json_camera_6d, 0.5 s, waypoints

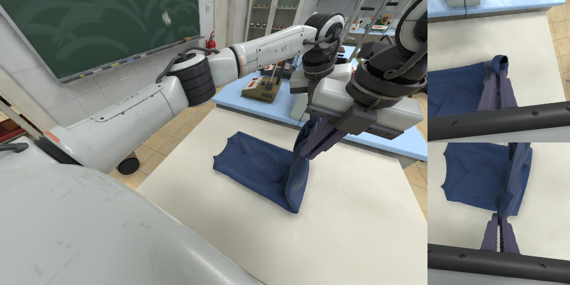R 233 23 349, 0 58 82, 87 40 -29, 6. L 345 -85 482, 44 60 67, 76 15 -63, 7. Base. Head 32 46. Camera 1334, 0 -70 -72
{"right": {"position": [0.233, 0.023, 0.349], "rotation": [0.491, -0.713, 0.501, 0.871, 0.400, -0.285], "gripper": 0.006}, "left": {"position": [0.345, -0.085, 0.482], "rotation": [0.476, -0.788, 0.391, 0.762, 0.147, -0.631], "gripper": 0.007}, "base": [0.000, 0.000, 0.000], "head": [0.558, 0.801]}

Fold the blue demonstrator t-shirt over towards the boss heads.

{"right": {"position": [0.234, 0.024, 0.348], "rotation": [0.498, -0.710, 0.498, 0.867, 0.405, -0.290], "gripper": 0.007}, "left": {"position": [0.347, -0.084, 0.481], "rotation": [0.480, -0.788, 0.386, 0.756, 0.148, -0.637], "gripper": 0.008}, "base": [0.000, 0.000, -0.001], "head": [0.557, 0.801]}
